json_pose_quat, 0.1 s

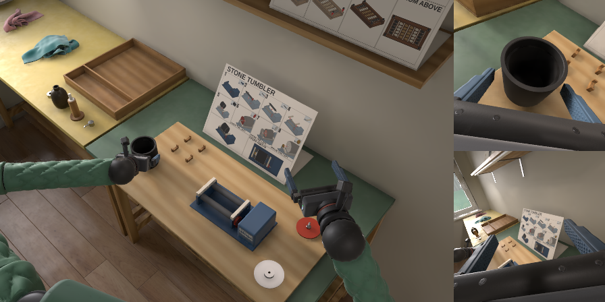R 660 -141 447, 75 66 -7, 66 -75 2, 110. L 716 503 74, 77 32 -56, 38 -92 0, 110. Base. Camera -13 -311 1248, 57 35 -74, 52 -86 0
{"right": {"position": [0.660, -0.141, 0.447], "rotation": [0.236, -0.683, -0.265, -0.639], "gripper": 0.110}, "left": {"position": [0.716, 0.503, 0.074], "rotation": [0.092, -0.867, -0.171, -0.460], "gripper": 0.110}, "base": [0.000, 0.000, 0.000]}

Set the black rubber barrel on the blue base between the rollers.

{"right": {"rotation": [0.236, -0.683, -0.264, -0.639]}, "left": {"position": [0.730, 0.509, 0.062], "rotation": [0.091, -0.867, -0.171, -0.459]}}
